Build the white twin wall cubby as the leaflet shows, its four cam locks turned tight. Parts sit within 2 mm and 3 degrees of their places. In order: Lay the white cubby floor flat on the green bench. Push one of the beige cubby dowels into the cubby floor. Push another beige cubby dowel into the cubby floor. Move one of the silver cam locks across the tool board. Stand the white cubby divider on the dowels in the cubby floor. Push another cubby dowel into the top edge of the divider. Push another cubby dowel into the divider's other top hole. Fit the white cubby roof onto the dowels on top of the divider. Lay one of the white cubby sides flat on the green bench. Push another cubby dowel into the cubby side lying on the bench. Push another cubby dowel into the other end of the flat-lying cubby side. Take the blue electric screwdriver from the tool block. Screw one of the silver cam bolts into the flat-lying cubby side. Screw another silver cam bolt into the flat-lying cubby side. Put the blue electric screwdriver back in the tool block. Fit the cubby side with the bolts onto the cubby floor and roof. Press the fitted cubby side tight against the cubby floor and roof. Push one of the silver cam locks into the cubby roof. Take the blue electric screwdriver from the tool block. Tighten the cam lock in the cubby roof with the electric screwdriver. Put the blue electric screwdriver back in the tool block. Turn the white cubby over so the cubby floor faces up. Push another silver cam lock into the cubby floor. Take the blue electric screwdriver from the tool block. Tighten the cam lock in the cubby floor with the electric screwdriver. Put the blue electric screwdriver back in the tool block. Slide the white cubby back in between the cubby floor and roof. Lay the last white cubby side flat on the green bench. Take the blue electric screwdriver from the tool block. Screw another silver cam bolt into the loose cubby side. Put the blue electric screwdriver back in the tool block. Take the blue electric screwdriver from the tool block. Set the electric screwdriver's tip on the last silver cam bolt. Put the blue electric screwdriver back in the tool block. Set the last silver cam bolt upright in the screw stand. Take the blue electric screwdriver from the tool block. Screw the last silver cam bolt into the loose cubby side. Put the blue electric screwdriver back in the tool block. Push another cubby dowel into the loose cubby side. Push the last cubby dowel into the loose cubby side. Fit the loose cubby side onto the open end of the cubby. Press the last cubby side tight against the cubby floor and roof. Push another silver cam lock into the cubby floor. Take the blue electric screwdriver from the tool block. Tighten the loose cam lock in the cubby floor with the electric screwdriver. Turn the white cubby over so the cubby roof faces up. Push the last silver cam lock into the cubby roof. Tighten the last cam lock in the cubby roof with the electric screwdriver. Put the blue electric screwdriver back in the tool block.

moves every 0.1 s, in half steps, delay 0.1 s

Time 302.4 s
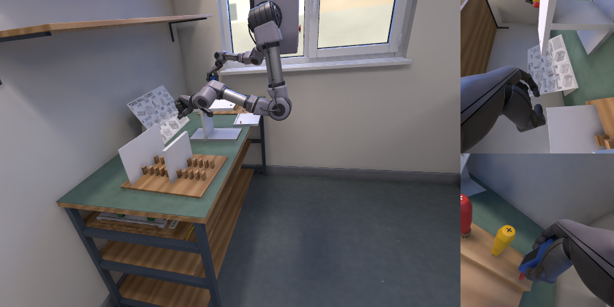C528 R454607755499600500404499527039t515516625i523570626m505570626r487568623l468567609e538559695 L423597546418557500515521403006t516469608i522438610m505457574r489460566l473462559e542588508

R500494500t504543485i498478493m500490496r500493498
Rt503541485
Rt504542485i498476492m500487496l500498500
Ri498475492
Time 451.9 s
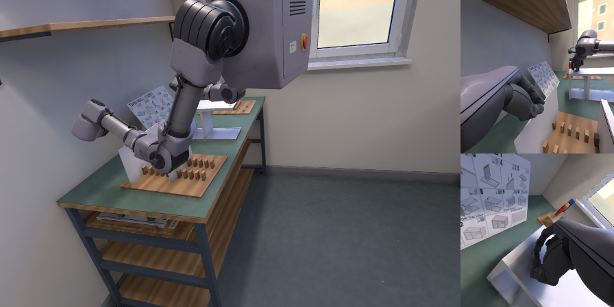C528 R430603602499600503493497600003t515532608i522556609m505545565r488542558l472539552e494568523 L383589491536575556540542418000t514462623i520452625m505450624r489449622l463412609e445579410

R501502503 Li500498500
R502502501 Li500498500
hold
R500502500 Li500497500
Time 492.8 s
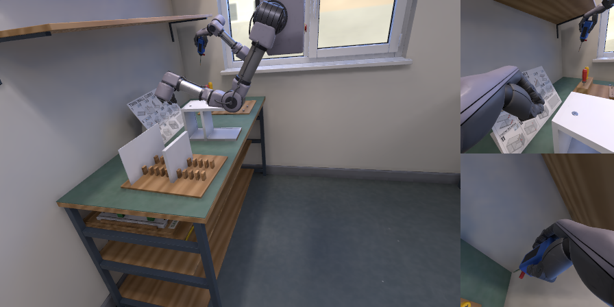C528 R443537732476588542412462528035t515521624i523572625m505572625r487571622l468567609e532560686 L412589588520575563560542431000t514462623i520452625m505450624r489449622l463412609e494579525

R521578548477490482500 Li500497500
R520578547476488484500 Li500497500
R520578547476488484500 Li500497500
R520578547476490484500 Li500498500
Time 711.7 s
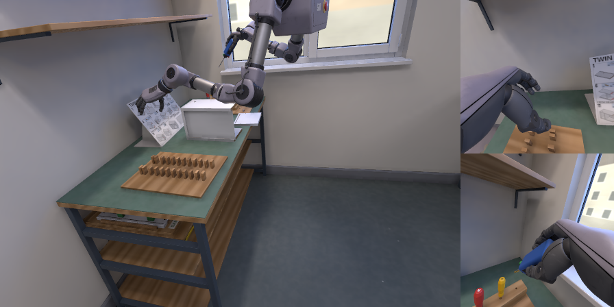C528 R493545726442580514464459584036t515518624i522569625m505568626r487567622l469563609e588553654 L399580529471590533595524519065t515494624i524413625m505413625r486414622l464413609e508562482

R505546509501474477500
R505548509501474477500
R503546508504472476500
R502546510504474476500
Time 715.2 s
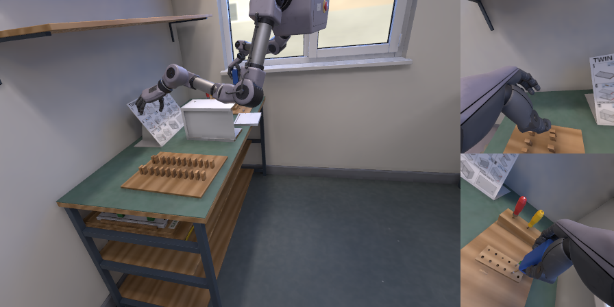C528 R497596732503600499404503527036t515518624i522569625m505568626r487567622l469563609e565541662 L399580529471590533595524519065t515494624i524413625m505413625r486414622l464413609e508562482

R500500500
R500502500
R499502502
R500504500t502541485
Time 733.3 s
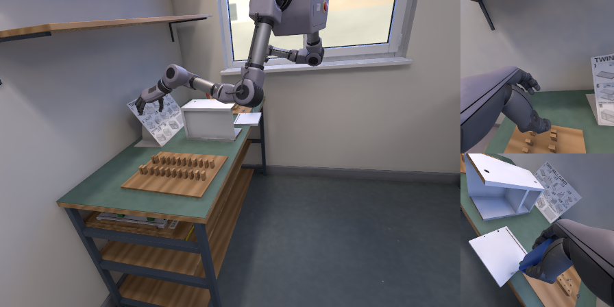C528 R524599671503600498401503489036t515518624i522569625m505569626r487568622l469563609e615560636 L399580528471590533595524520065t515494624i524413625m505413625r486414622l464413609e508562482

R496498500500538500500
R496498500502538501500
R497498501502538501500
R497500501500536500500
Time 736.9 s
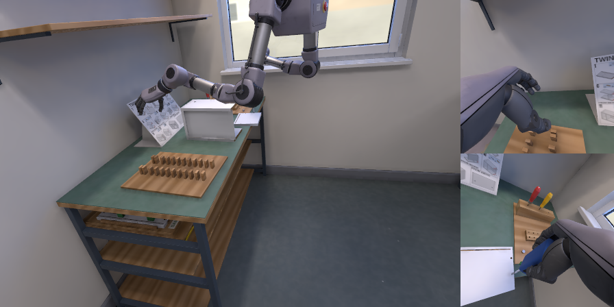C528 R522600672500600497432502574036t514518624i522569625m505569625r487569622l469563609e600569607 L399580528471590533595524520065t515494624i524413625m505413625r486414622l464413609e508562482

hold
hold
hold
hold
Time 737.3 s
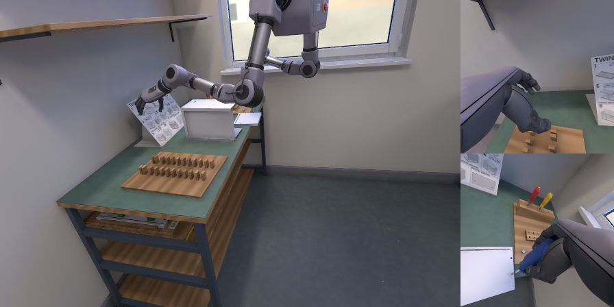C528 R522600672500600497432502574036t516518624i522569625m505569625r487568622l469563609e600569607 L399580528471590533595524520065t515494624i524413625m505413625r486414622l464413609e508562482

hold
hold
hold
hold
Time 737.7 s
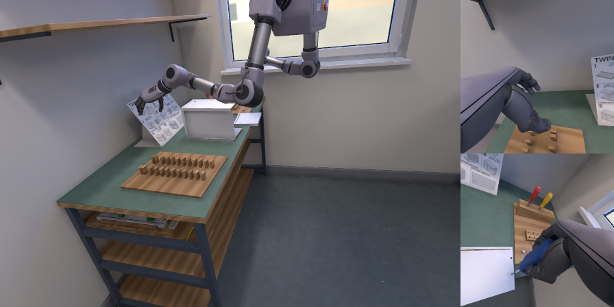C528 R522600672500600497432502574036t516518624i522569625m505569625r487568622l469563609e600569607 L399580528471590533595524520065t515494624i524413625m505413625r486414622l464413609e508562482

R503510499
R503512499
R503514497
R503516497
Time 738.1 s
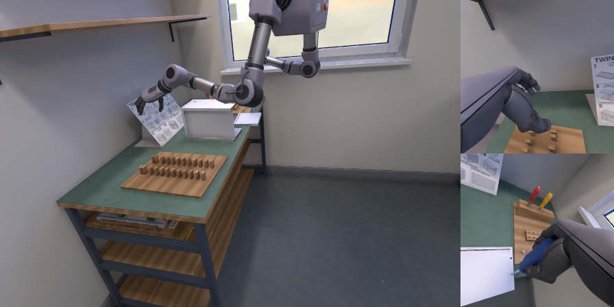C528 R521600672500600497432502574036t516518624i522569625m505569625r487568622l469563609e600569607 L399580529470590533595524520065t515494624i524413625m505413625r486414622l464413609e508562482

R503518497
R504520495
R504522495
hold
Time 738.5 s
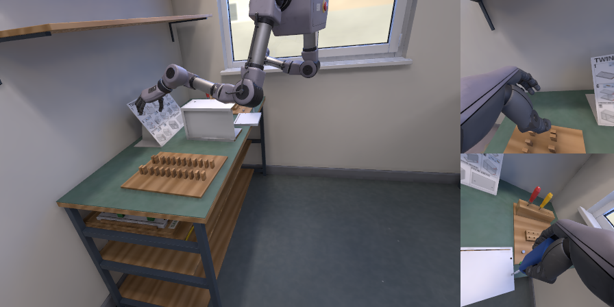C528 R521600672500600497432502574036t516518624i522569625m505569625r487568622l469563609e600569607 L399580529470590533595524520065t515494624i524413625m505413625r486414622l464413609e508562482

Rt504541485m500487496r500495499
hold
R506520496
R506520496
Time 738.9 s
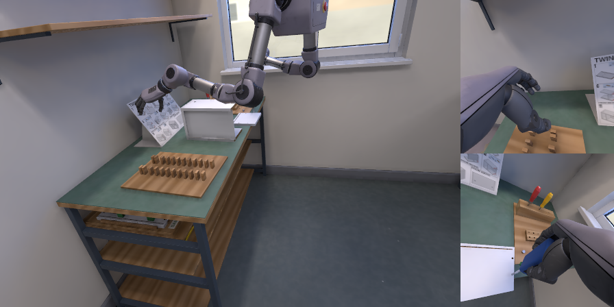C528 R521600673500600497432502573036t512518624i522568625m505569626r487570622l469563609e600569607 L399580529471590533595524520065t515494624i524413625m505413625r486414622l464413609e508562482

R505522493
hold
hold
R506522496
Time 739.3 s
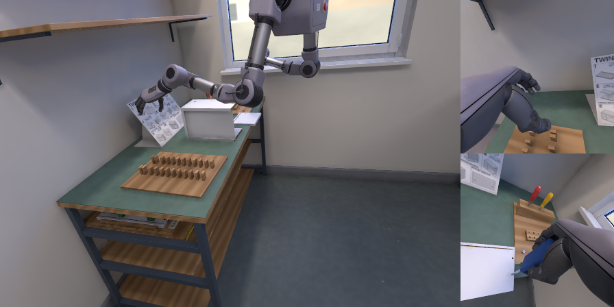C528 R521601672500600497432502573035t511518624i522568625m505569626r487571622l469563609e600569606 L399580529470590533595524520065t515494624i524413625m505413625r486414622l464413609e508562482

hold
hold
R505522493
hold
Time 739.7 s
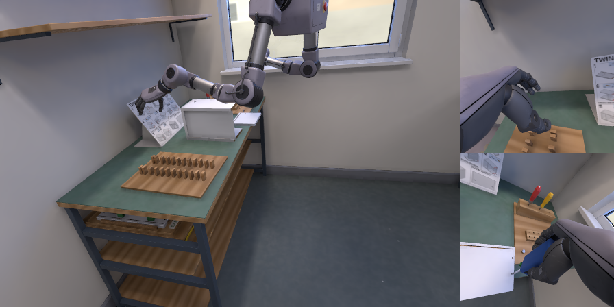C528 R521601673500600497432502573035t510518624i522567625m505569626r487571622l469563609e600569607 L399580529470590533595524520065t515494624i524413625m505413625r486414622l464413609e508562482

hold
hold
hold
hold
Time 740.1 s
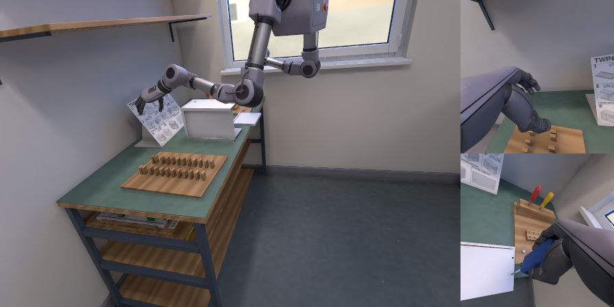C528 R521601673500600497432502573035t509518624i522567625m505569626r487571622l469563609e600569606 L399580529470590533595524520065t515494624i524413625m505413625r486414622l464413609e508562482

hold
hold
hold
hold
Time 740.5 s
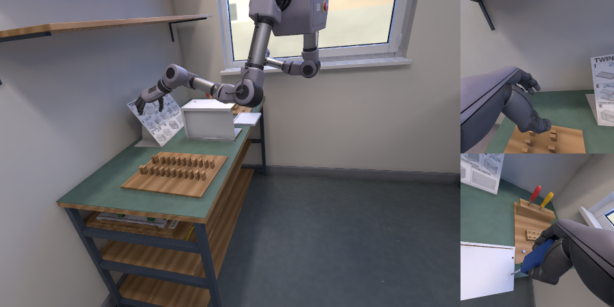C528 R521601672500600497432502573035t509518624i522567625m505569626r487571622l469563609e600569606 L399580529470590533595524520065t515494624i524413625m505413625r486414622l464413609e508562482

hold
hold
hold
hold
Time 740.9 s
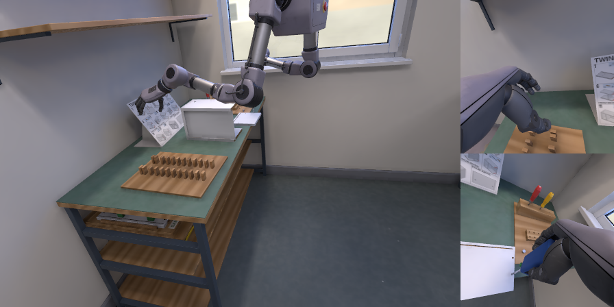C528 R521601672500600497432502573035t509518624i522567625m505569626r487571622l469563609e600569606 L399580529470590533595524520065t515494624i524413625m505413625r486414622l464413609e508562482

hold
hold
hold
hold
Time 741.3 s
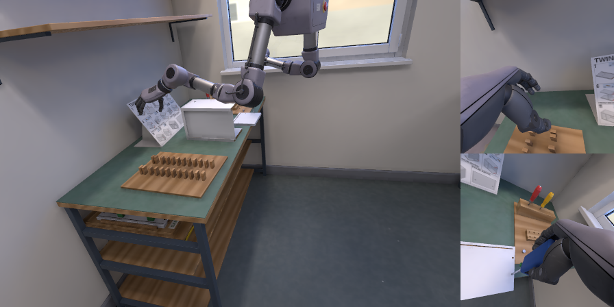C528 R521602672500600497432502573035t509518623i522567625m505569626r487572622l469563609e600569606 L399580529470590533595524520065t515494624i524413625m505413625r486414622l464413609e508562482

hold
hold
hold
R504518495
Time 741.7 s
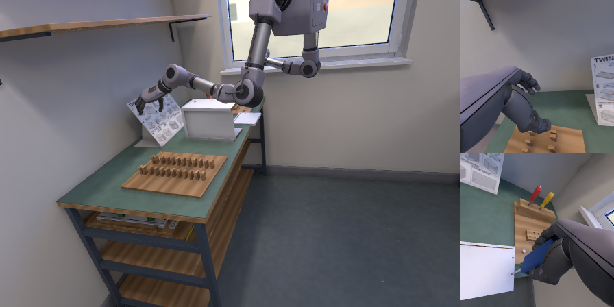C528 R521602672500600497432502573035t508518623i522567625m505569626r487572622l469563609e600569606 L399580529470590533595524520065t515494624i524413625m505413625r486414622l464413609e508562482

R505520493
hold
Rt510542486r501493498
hold
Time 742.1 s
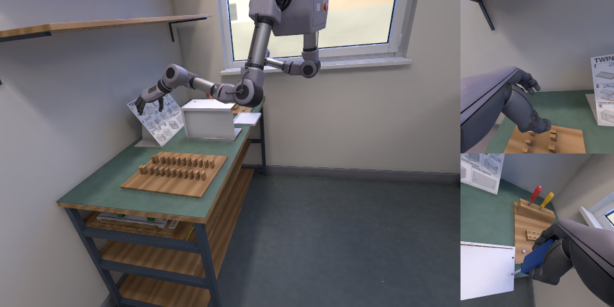C528 R521602672500600497432502573035t507518623i522566625m505569626r487572622l469563609e600569606 L399580529470590533595524520065t515494624i524413625m505413625r486414622l464413609e508562482

R506520496
Rr501493498
hold
R505520493
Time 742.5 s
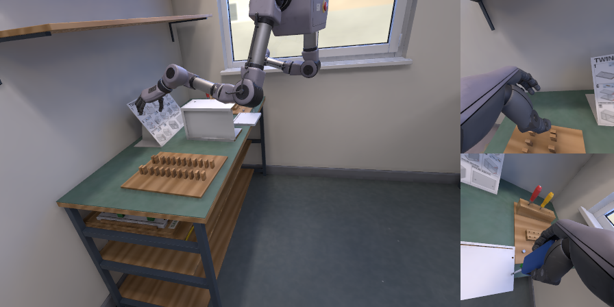C528 R522602673500600497432502573034t503518623i522565624m505570626r487574622l469563609e601569606 L399580529470590533595524520065t515494624i524413625m505413625r486414622l464413609e508562482

Rr500494498
hold
hold
hold
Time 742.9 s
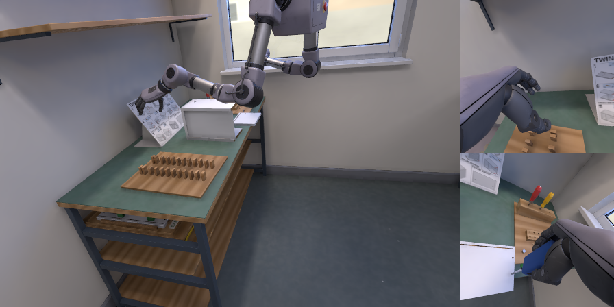C528 R522602672500600497432502573034t502518623i522565624m505570626r487575622l469563609e601569606 L399580529470590533595524520065t515494624i524413625m505413625r486414622l464413609e508562482

Rm500486495r500495499
R505522493
hold
hold
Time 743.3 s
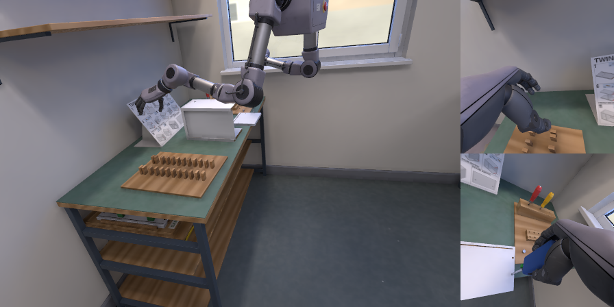C528 R521602672500600497432502573034t501518622i522564624m505570626r487576622l469563609e601569606 L399580529470590533595524520065t515494624i524413625m505413625r486414622l464413609e508562482

hold
hold
hold
hold
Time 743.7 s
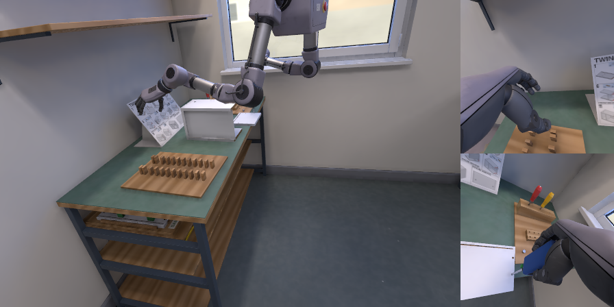C528 R521602672500600497431502573034t500518622i522564624m505570626r487576622l469563609e601569606 L399580529470590533595524520065t515494624i524413625m505413625r486414622l464413609e508562482

hold
hold
R504514495
R502504496
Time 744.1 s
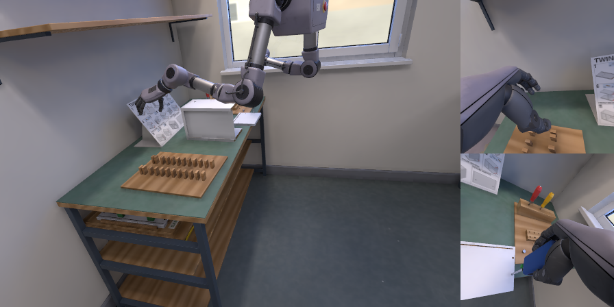C528 R522602672500600497431502573034t501518622i522564624m505570626r487576622l469563609e601569606 L399580529470590533595524520065t515494624i524413625m505413625r486414622l464413609e508562482

R501494498
R500484500
R499478502t510542486
R497474501t506541486i498478492r500497500
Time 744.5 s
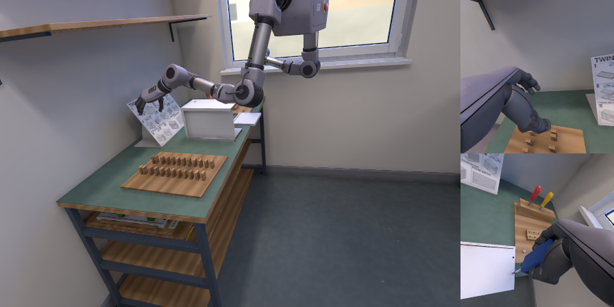C528 R522599672500600496432503574035t509518624i522567625m505570626r487573621l469563609e600569607 L399580528471590533595524520065t515494624i524413625m505413625r486414622l464413609e508562482

R497478501
R500486500t506541486
hold
Rt506540486r501495499
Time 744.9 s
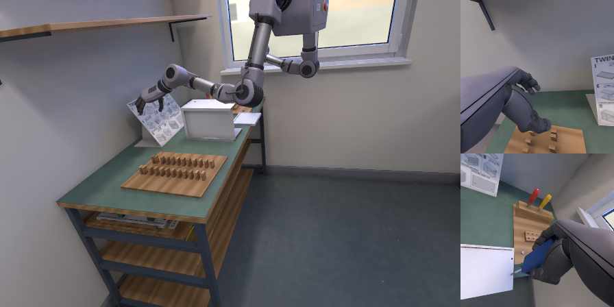C528 R521596672500600496432503574035t505519623i522567625m505571626r487575622l469563609e599569607 L399579528471590533595524520065t515494624i524413625m505413625r486414622l464413609e508562482

R499498502
hold
hold
hold
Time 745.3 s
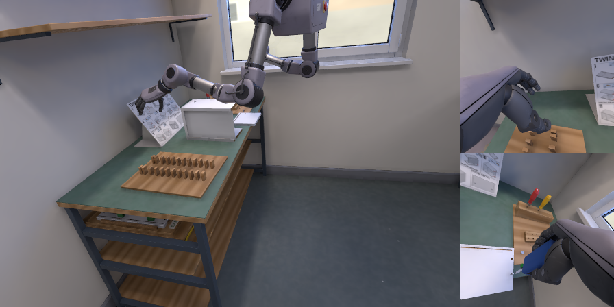C528 R521596672500600496432503574034t502519623i522566625m505571626r487576622l469563609e599569608 L399580528471590533595524520065t515494624i524413625m505413625r486414622l464413609e508562482

hold
R511472526509502495500
R522448552515502489500
R526436567517502485500t508539487
R527438565517502485500
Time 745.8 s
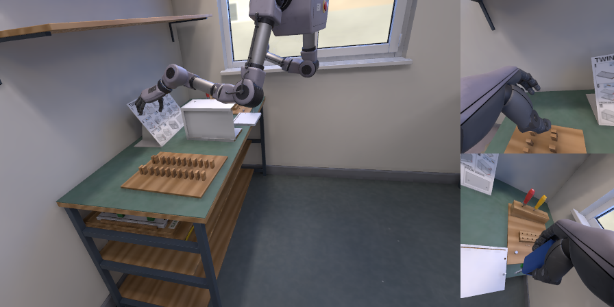C528 R525589680505600503433501574034t502519623i522566625m505571626r487576622l469563609e600568617 L399580528471590533595524520065t515494624i524413625m505413625r486414622l464413609e508562482

R526436563518502488500
R525438565518504488500
R525438565517504485500
R525442560516502487500
